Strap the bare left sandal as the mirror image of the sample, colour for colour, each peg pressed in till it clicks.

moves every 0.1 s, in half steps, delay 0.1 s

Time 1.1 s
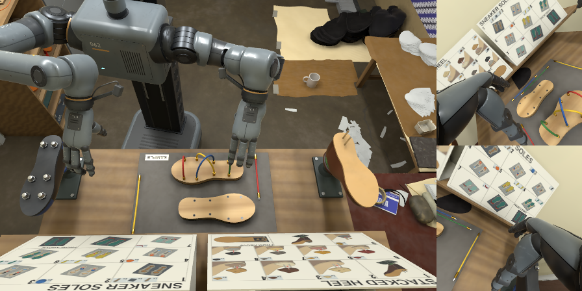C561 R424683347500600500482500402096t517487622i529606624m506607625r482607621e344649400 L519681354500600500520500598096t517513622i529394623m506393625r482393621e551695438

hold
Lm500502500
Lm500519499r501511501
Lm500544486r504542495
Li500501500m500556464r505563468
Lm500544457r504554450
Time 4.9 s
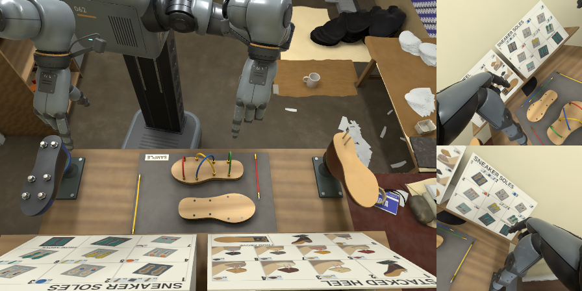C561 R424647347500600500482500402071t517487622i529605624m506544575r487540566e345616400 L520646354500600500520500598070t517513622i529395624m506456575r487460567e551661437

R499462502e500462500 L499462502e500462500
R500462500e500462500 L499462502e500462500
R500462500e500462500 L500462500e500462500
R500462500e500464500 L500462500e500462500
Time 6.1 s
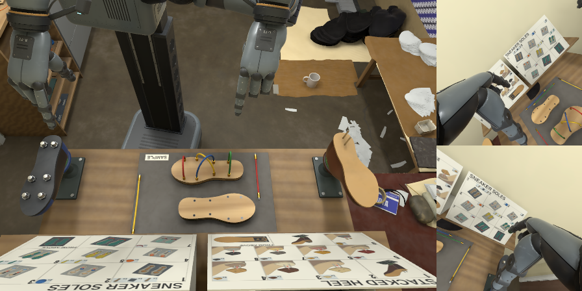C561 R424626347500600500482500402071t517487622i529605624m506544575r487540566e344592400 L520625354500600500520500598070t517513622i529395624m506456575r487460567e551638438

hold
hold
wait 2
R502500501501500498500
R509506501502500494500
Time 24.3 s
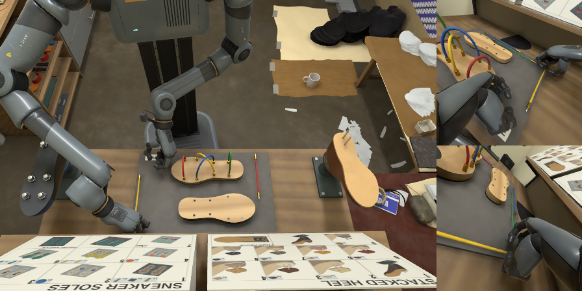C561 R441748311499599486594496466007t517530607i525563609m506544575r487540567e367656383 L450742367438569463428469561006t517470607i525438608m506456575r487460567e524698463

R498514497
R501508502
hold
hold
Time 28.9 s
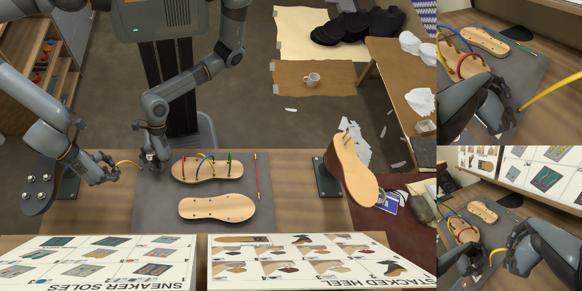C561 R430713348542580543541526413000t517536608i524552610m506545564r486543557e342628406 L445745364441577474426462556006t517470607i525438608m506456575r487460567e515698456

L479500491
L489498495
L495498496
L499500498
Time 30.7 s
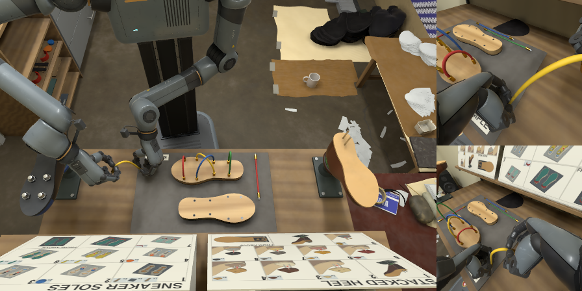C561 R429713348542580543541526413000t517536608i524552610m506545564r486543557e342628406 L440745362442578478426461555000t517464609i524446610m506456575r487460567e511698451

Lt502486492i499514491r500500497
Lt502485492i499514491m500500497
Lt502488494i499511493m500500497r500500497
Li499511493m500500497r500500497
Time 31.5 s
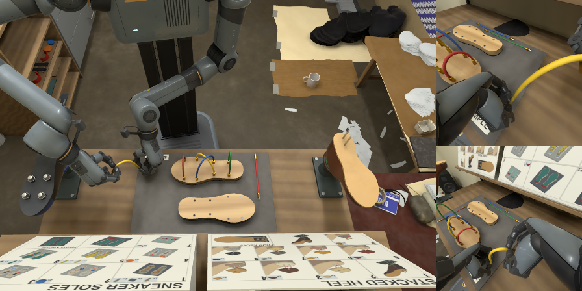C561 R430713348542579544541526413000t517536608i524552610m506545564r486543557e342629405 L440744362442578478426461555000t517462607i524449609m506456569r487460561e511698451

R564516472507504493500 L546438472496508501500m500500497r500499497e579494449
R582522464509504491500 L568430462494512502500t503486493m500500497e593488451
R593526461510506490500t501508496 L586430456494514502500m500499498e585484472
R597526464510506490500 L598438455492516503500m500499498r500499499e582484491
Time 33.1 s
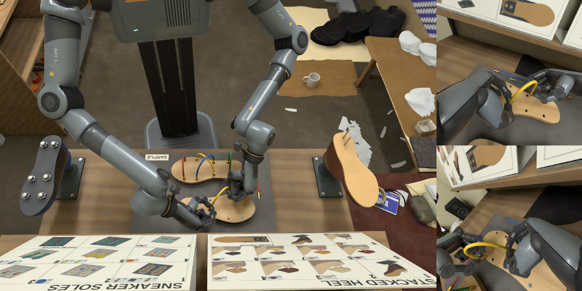C561 R504735325567549556541538417000t517536608i524552609m506545564r486543557e400670378 L515734338429569486455471584000t517462608i524449609m506455563r486457557e567678450

R500502500500502500500t501509496i499492495
Rt501508497i499493496
hold
hold
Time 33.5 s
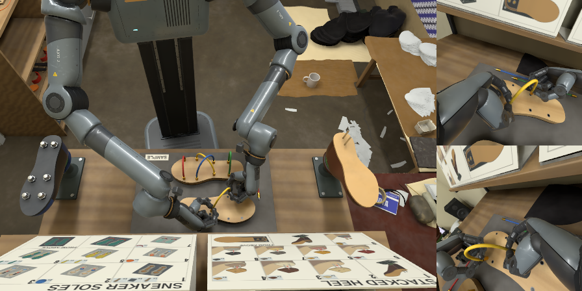C561 R505736324568548555540538417000t517536608i524552610m506545563r486543556e402671378 L516737338430570486455472585000t517462608i524449609m506455563r486457557e567678450

R500500500
Rt501508496 L498500501
R497502495 L492502506
R494506492 L484504509
R495506493 L486506508
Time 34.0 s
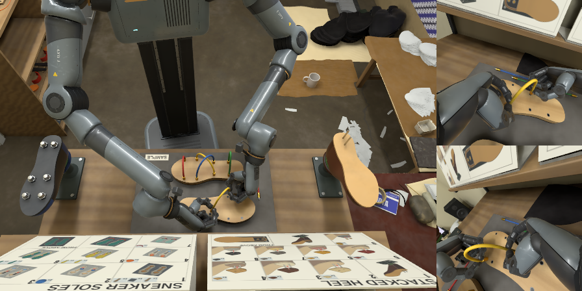C561 R505736324568549555540538417000t517536609i524552610m506545563r486543556e402671378 L516737338430570486455472585000t517462608i524449609m506455563r486457557e567678450

R498506497 L493508505
R499510498 L498510501
R500512500498500501500 L500510500
R497508500495500506500 L502508496501500494500
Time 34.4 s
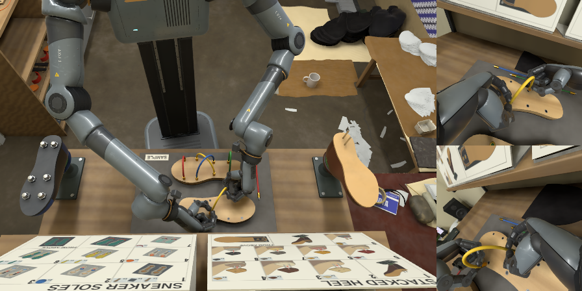C561 R504738323568548555540538417000t517536608i524552610m506545563r486543556e404671378 L514739339430570486455472585000t517462608i524449609m506455563r486457557e565680451

R494506499492500513500t501509496i499492495 L504506492502500489500
R493508497489500515500t502511495i500491494 L507508490504500488500
R493510497490500514500t502512494i499489493 L509510489504500488500
R493510497494500509500t502513493i499488492e490490493 L507510493
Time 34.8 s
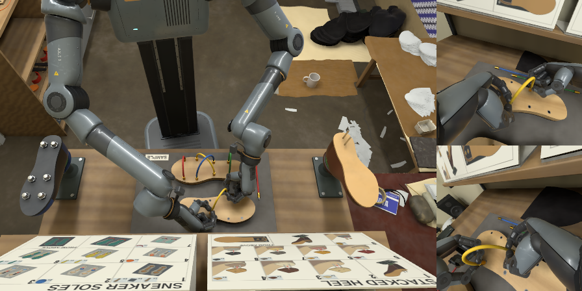C561 R504739323564556552537536414000t517536608i524552610m506545563r486543556e403670377 L514739338434574487454474585000t517462608i524449609m506455563r486457557e565680449

Rt502515492i499487491 L505510497502498496500
Rt503516491i499486490
L502508499502500499500
hold
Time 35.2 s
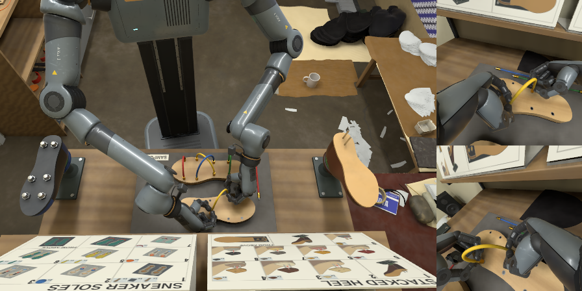C561 R504739323562560550536534413000t517536608i524551610m506545563r486543556e402668376 L515739337437576487452475584000t516462607i524449609m506455563r486457557e564681448

R495516496 L503508498
R494520495
R492522496
R490526497
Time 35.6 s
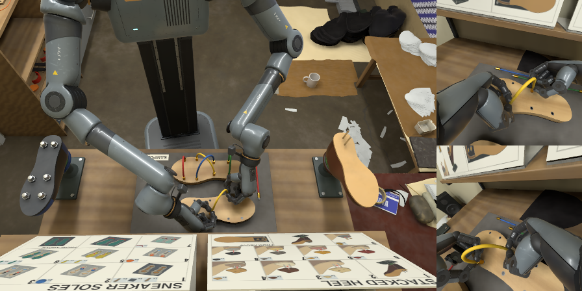C561 R504739322563560550536534413000t517536608i524551610m506545563r486543556e403668376 L515739338437576487453475584000t516462607i524449609m506455563r486457557e564681448

R489530495
R488532496
R484532499
R483534500
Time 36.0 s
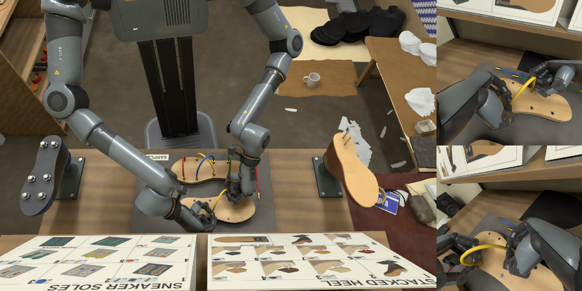C561 R504740321563560550537533413000t517535608i524551609m506545563r486543556e404669376 L515739338437576487453475584000t516462608i524449609m506455563r486457557e564681448

R483534500
R483536500
hold
R483536500
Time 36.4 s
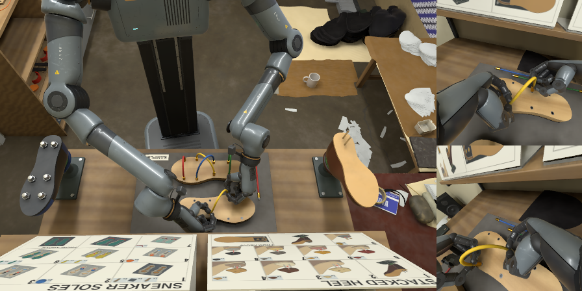C561 R503740321563560550537533413000t517535607i524551609m506545563r486543556e404669376 L515739338437576487453475584000t516462607i524449609m506455563r486457557e564681448

hold
hold
R488530504
R490526507
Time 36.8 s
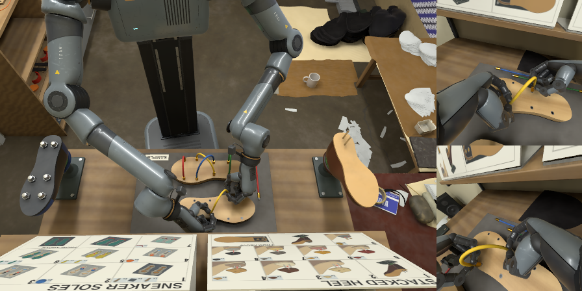C561 R503740321563560550537533413000t517535607i524551609m506545563r486543556e404669376 L515739338437576487453475584000t516462607i524449609m506455563r486457557e564681448

R491528509
R491528509
R487530509
R483532507
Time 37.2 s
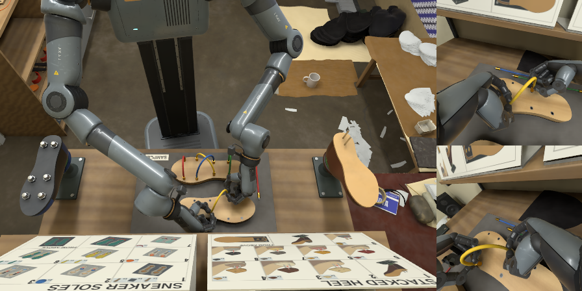C561 R503740321563560549536533413000t517535607i524551609m506545563r486543556e403669376 L515739338437576487453475584000t516462607i524449609m506455563r486457557e564681448

R487532506
R492526506 L502508496
R489528505
Rt503516493
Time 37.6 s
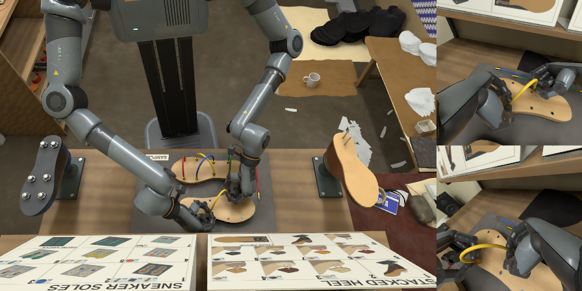C561 R503741322563560549536533413000t517535607i524551609m506545563r486543556e403669376 L515739338437576487453475584000t516462607i524449609m506455563r486457557e564681448

R489530505
hold
hold
R494514502t502515494i499489493m500500501r500500501 L502500496501500504500
R499500498t501507497i500498497m500499505r500499505 L504492495500500510500
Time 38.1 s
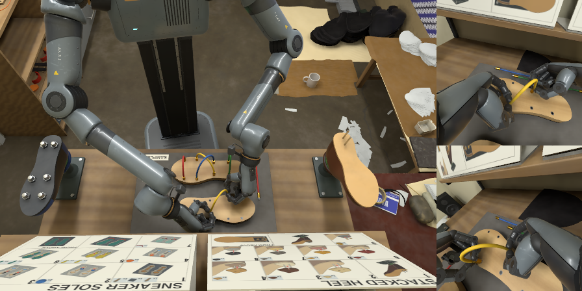C561 R503741322563560549537533413000t517535607i524551609m506545563r486543556e403669377 L515739338437576487453475584000t516462607i524449609m506455563r486457557e564681448

R500496497t501498499i501508499m500499509r500498508 L504486495498500514500
Rt500494500i501511499m500501508r500500507 L500482497498500514500t503488494i499511492
Rt501493501i501511500m500500506r500500506 L498486501t502491496i499509494m500500501
Rt500494501m500500504r500499504 Lt502495497i499506496m500500502r500501501
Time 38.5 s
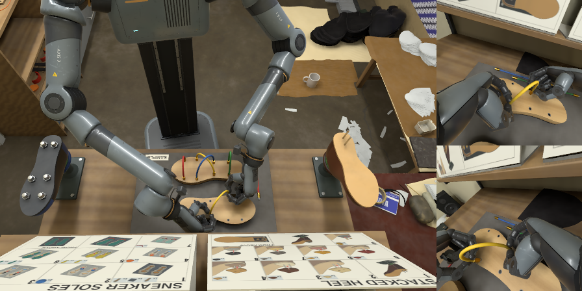C561 R503740322562560550536535414000t517535607i525557608m506544571r487541563e402669376 L515737337430570487455471585000t516461607i524449609m506455563r486457557e566679449

Rt500498500i500502500 Lt502496498i500504497m500501503r500501503
Ri500499500 Lm500501504r500502504
Rt500501500m500500501 Lm500501504
Lr500501502
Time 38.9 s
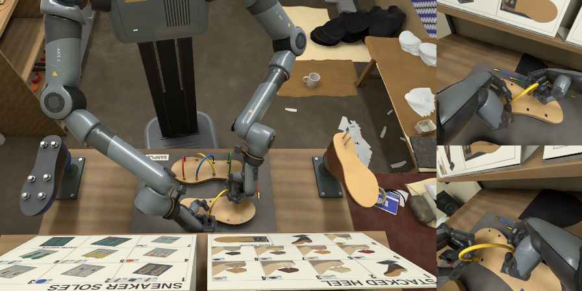C561 R503740322562560550536535413008t517529607i525563608m506544574r487540567e402669376 L515736337430570486455471585000t516462607i524448609m506456566r487458559e566679449

Lm500500502
L498502501
Lm500500499
Lm500500499
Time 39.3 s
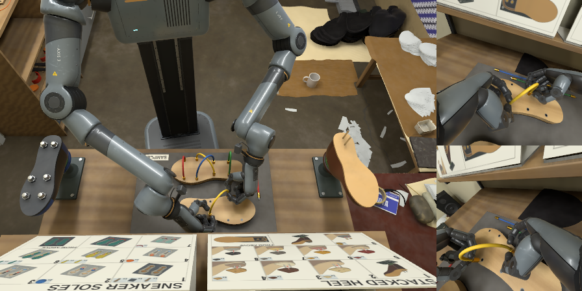C561 R503740322562560550536535413006t517530608i525563608m506544575r487540567e402669376 L515736337430570486455471585000t516462607i524448609m506456569r487459561e566679449

hold
hold
L504502502r500499499
L506504505
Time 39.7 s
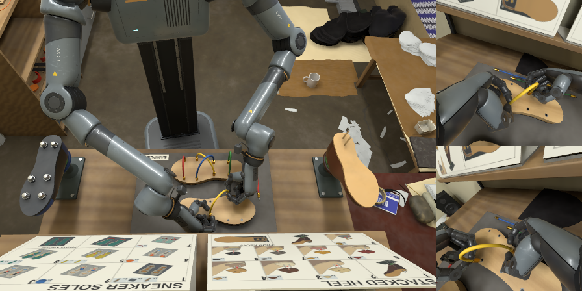C561 R503740322562560550536535413006t517530608i525563608m506544575r487540567e402669376 L515736337430570486455471585000t516462607i524448609m506456568r487459561e566679449

L505506504
L502508503
L501510502
L500510500
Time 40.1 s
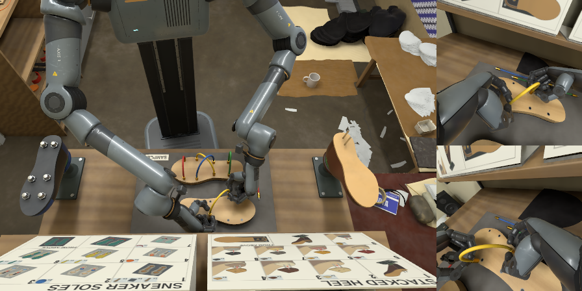C561 R503740322562560550536535413006t517530608i525563608m506544575r487540567e402669376 L516738338429570486455471585000t516462607i524448609m506456568r487458560e566679450

L498510497501500494500
L498512497502500489500
L499514496504500488500r500501501
L498516494504500488500t502495499m500500501e494504487
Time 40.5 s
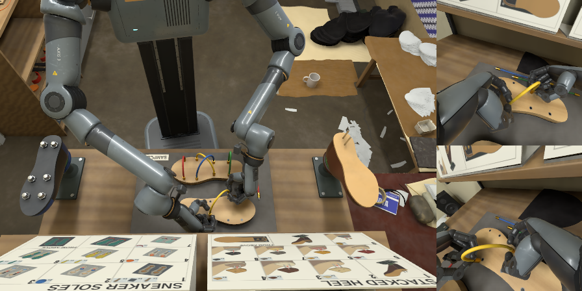C561 R503740322562560550536535413006t517530608i525563608m506544575r487540567e402669376 L516738337432572486454473585000t516463607i524448609m506456568r487458560e565680449

hold
L500516500502500496500r500500501
Lm500500501
Lm500500501r500500501
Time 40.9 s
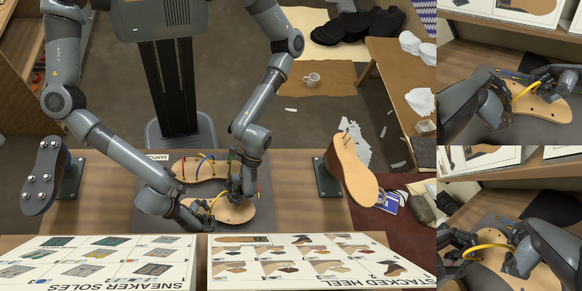C561 R503740322562560550536535413006t517530608i525563608m506544575r487540567e402669376 L516739336437576487453475585000t516463606i524448609m506456569r487459561e565680447

Lr500500501
L500510500502500506500
L502502499501500512500
L502494496499500513500
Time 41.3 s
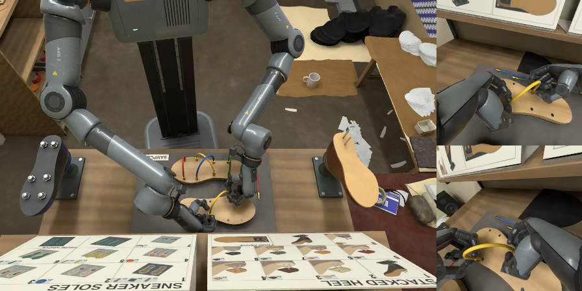C561 R503740322562560550536535413006t517530608i525563608m506544575r487540567e402669376 L516739336435575487453474585000t516463606i524448609m506456570r487459562e565680447

L500486497498500514500
L499488498
hold
Lm500500499r500500499
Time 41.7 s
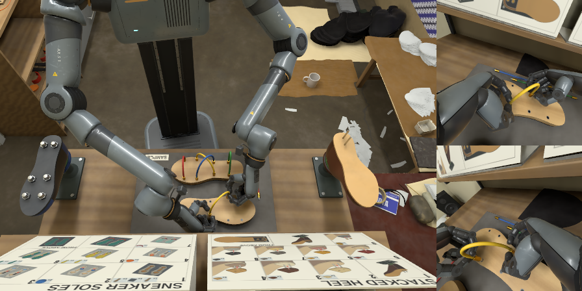C561 R503740322562560550536535414006t517530608i525563608m506544575r487540567e402669376 L516737336429569486455471585000t516462607i524448609m506456570r487459562e567679448

hold
L500500500
L502500503
L505502507
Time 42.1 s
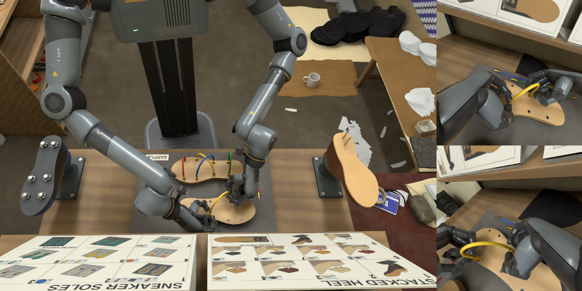C561 R503740322562560550536535413006t517530608i525563608m506544575r487540567e402669376 L516737336429569486455471585000t516462607i524448609m506456569r487459562e567679448

L505504507
L502506503
L501510502
L500512500
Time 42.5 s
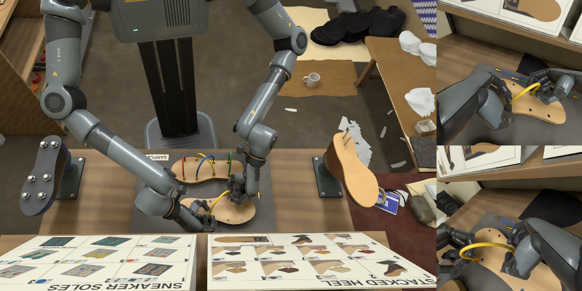C561 R503740322562560550536535413006t517530608i525563608m506544575r487540567e402669376 L517737337429569486455471585000t516462607i524448609m506456569r487459561e567678449

L496510498501500494500m500500501
L493510497502500489500r500500501
L492512499502500486500i500506497
L492514499502500486500t502494498
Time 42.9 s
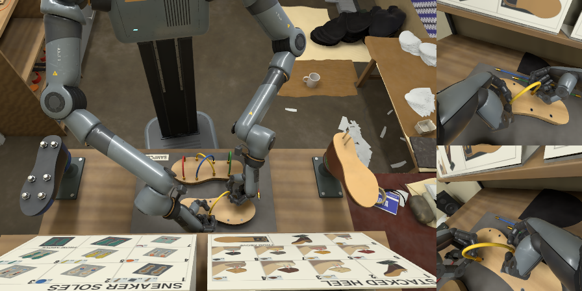C561 R503740322562560550536535413006t517530608i525563608m506544575r487540567e402669376 L516739336432572486454473585000t516462607i524448609m506456570r487459562e566679448

L494516499503500490500i499507496m500500499r500500499
Lt502493498
Li499508496
L498514504
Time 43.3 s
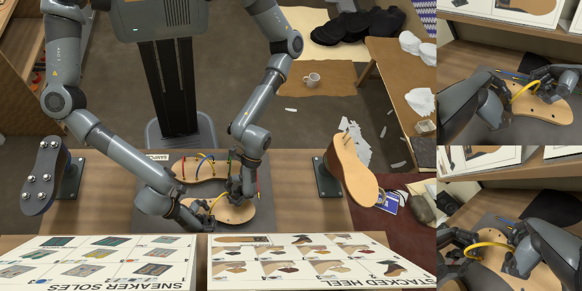C561 R503740322562560550536535413006t517530608i525563608m506544575r487540567e402669376 L516739336437576487453476585000t516462606i524448609m506456569r487459562e564681447

Lt502495499i500505498m500500499
hold
L500514503t502495499m500500501r500500501
L501520502
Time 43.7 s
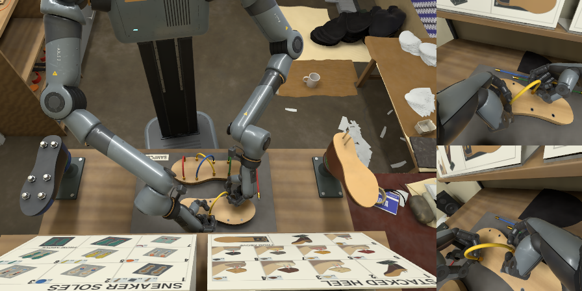C561 R503740322562560550536535413006t517530608i525563608m506544575r487540567e402669376 L516739336437577487453475585000t516462607i524448609m506456568r487459561e564681447

L504526502
L504530502
L504530502
L504528502
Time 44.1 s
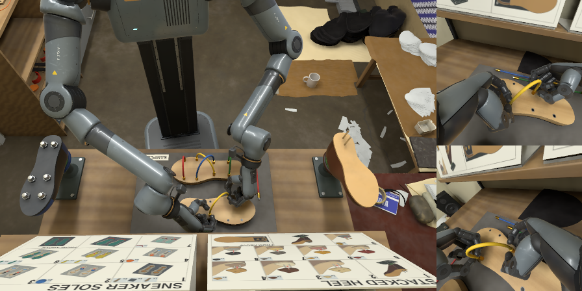C561 R503740322562560550536535413006t517530608i525563608m506544575r487540567e402669376 L516741336437576487453476585000t516463607i524449609m506456570r487459562e564681447

L505526504
L507528507
L507530507
L508532504
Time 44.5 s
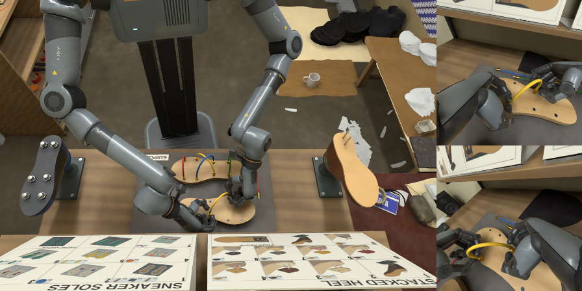C561 R502740322562560550536535413006t517530608i525563608m506544575r487540567e402669376 L516741336437576486453476585000t516463607i524449609m506456570r487459562e564681447

hold
hold
hold
L502512503t501495500i500502499m500500501r500500501
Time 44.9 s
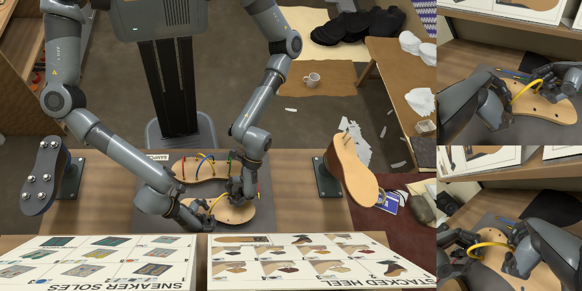C561 R502740322562560550536535413006t517530608i525563608m506544575r487540567e402669376 L517741336437576486453476585000t516464607i524450608m506456570r487459562e564681447

L500498500t501499500i500496500m500500503r500500502
L499496498t501505500i501491500m500500504r500501504
Lt501507501i501490500m500500504r500501504
L498496501t501506500i501491500
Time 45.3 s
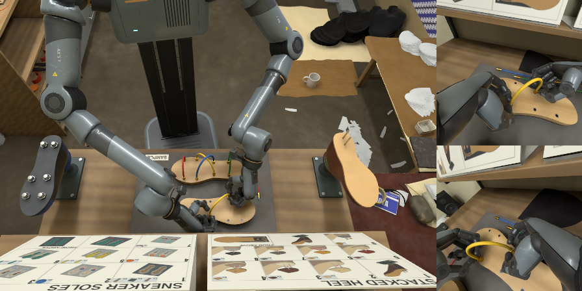C561 R503740322562560550536535414006t517530608i525563608m506544575r487540567e402669376 L517741336437577488452475584000t516464607i525446609m506456572r487459564e564681447

Li500496500
Lt500501500
hold
hold
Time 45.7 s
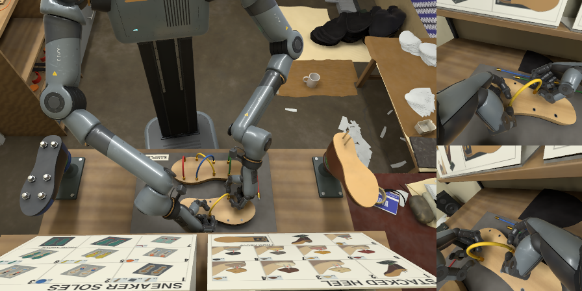C561 R503740322562560550536535413006t517530608i525563608m506544575r487540567e402669376 L517740336437577487453475584006t517470607i525438609m506456575r487460567e564681447

L502500499
hold
hold
hold
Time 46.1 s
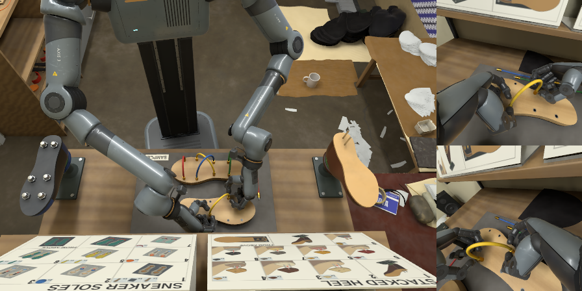C561 R503740322562560550536535413006t517530608i525563608m506544575r487540567e402669376 L517740335437577487453475584006t517470608i525438609m506456575r487460567e564681447

R495498496 L506498501
R490496493 L511496502
R480494492498502501500 L519498499
R471490494498504504500 L527500493500500497500e516482491
R455484502496510508500 L534500476501502492500e515480472
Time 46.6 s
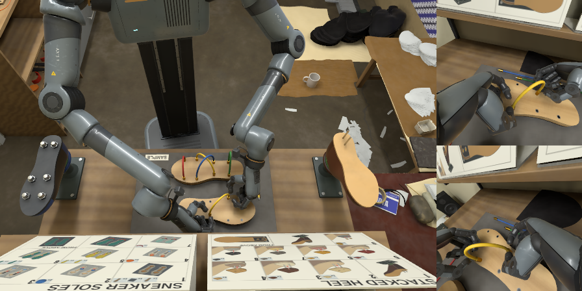C561 R500739321562561549535535413006t517530608i525563608m506544575r487540567e400668376 L519740335437577487452475584006t517470608i525438609m506456575r487460567e565680447

R438478512491518511500 L538504456503504483500
R422476525490524514500 L538506439504506478500
R412474538493528515500 L537506427504506470500
R408480543493532515500 L533508423503506466500
